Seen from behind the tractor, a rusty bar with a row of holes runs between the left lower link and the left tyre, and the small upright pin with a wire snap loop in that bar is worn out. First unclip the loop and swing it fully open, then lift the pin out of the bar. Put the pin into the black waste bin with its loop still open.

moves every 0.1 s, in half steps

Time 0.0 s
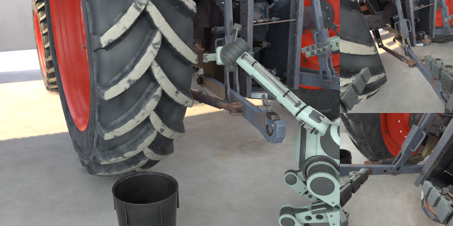C516 R653553657407530521521498598116e742575577 L547540549504521598600501496116e599574443

R500500500500500500460
R488502508502498499460
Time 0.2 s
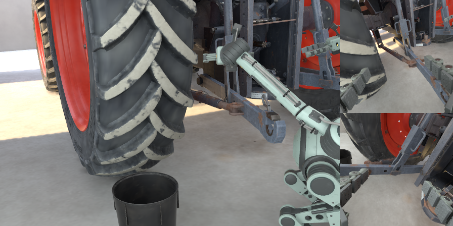C516 R653553657407530521521498598116e742575577 L547540549504521598600501496116e599574443

R472504520503494497460
R449506532504490494460
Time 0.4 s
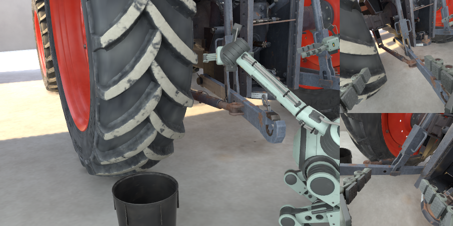C516 R649554660407532518518496598101e743576582 L547540549504521598600501496116e599574443

R428508544504488489460
R413510545507486486460
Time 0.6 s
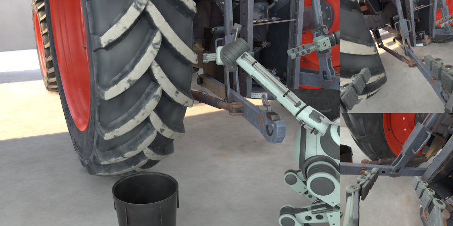C516 R640555665407535514512494599072e744575595 L547540549504521598600501496116e599574443

R405510537508486483464
R403508523510488480500
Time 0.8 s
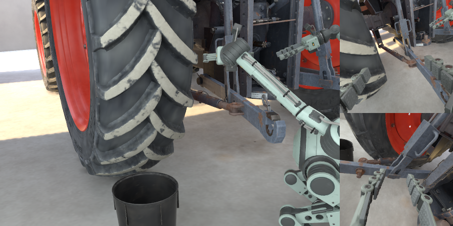C516 R629556669409541510506490599044e743573612 L547540549504521598600501496116e599574443

R399506511511490475500
R399506500512490473500
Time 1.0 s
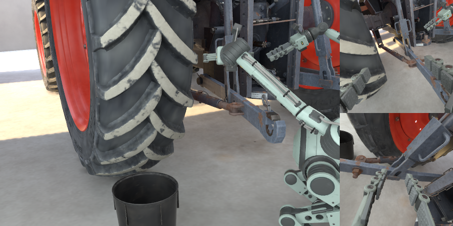C516 R618557669414550508501486599044e740568628 L547540549504521598600501496116e599574443

R399506491513490470500
R419504487510492473500
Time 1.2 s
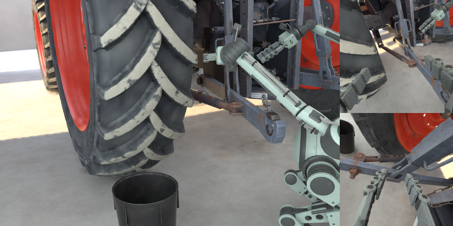C516 R607557668419559507495482598044e734560645 L547540549504521598600501496116e599574443

R447502489508496483500
R463502491506498489500
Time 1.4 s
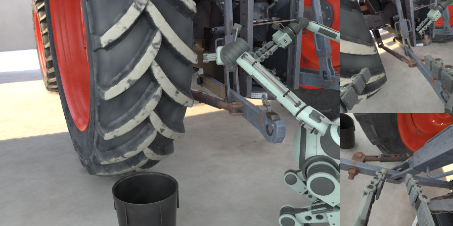C516 R603558667423563507493480598044e729553655 L547540549504521598600501496116e599574443

R465502492504496489500e461470544
R466502494504496489500e445500534
